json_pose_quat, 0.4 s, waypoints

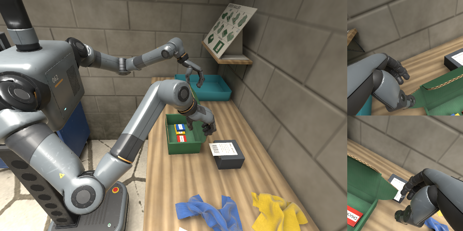R 609 -127 240, 1 23 -97, 100 0 1, 35, tips 17 21 124, 26 73 125, 6 73 125, -15 73 121. L 660 207 253, 2 -32 -95, -100 0 -2, 36, tips 17 -21 124, 26 -73 125, 6 -73 125, -15 -73 121. Base. Camera 444 -616 662, 11 80 -59, 99 -10 5
{"right": {"position": [0.609, -0.127, 0.240], "rotation": [0.080, -0.701, -0.703, -0.084], "gripper": 0.035, "thumb": [0.017, 0.021, 0.124], "index": [0.026, 0.073, 0.125], "middle": [0.006, 0.073, 0.125], "ring": [-0.015, 0.073, 0.121]}, "left": {"position": [0.660, 0.207, 0.253], "rotation": [0.108, 0.698, -0.698, 0.120], "gripper": 0.036, "thumb": [0.017, -0.021, 0.124], "index": [0.026, -0.073, 0.125], "middle": [0.006, -0.073, 0.125], "ring": [-0.015, -0.073, 0.121]}, "base": [0.000, 0.000, 0.000]}

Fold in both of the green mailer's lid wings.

{"right": {"position": [0.658, -0.080, 0.253], "rotation": [0.100, -0.701, -0.696, -0.117], "gripper": 0.036}, "left": {"position": [0.661, 0.208, 0.252], "rotation": [0.108, 0.698, -0.698, 0.119]}, "base": [0.000, 0.000, 0.001]}
